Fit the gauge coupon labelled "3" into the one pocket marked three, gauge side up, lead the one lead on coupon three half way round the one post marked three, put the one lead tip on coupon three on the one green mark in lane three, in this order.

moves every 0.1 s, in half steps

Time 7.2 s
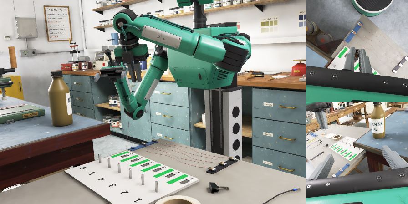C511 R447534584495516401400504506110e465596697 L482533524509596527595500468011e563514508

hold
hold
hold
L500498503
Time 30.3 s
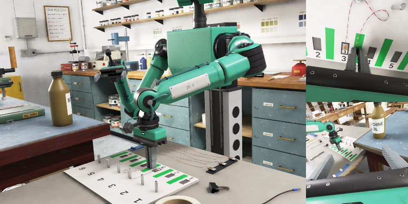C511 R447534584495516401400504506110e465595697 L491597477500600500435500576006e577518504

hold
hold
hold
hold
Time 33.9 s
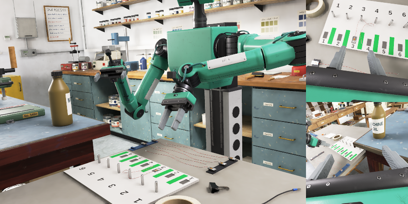C511 R447534583495516401400504506110e466595697 L505569489456571445432513572050e619512505

hold
hold
hold
hold
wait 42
done
